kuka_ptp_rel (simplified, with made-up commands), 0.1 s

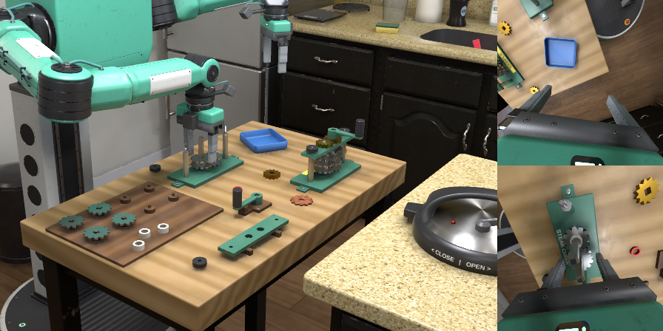R joints 86 23 -95 113 -96 85 1, 467 -16 54, 0 1 -100, 100 -1 0, 61. L joints 108 72 -94 127 -78 96 -69, 436 330 203, 1 -1 -100, -82 58 -2, 110. Torso joints 620. Base. Camera 1488 -1197 699, -55 74 -40, 80 60 1

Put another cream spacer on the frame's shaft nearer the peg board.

R: PTP_REL {A1 1.21, A2 -0.05, A3 1.16, A4 0.20, A5 1.66, A6 1.07, A7 0.12}
